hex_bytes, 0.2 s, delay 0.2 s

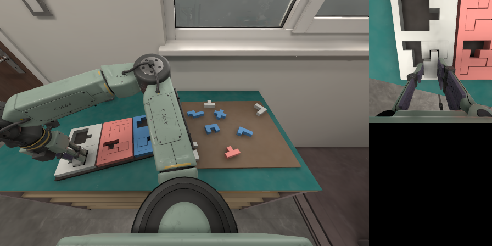R -425 451 207, -3 99 12, 96 0 26, 31. Base. Head 0 50. Camera 516, 0 77 64, 100 0 0

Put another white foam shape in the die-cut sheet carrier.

81180783881072680DBED800800800800800
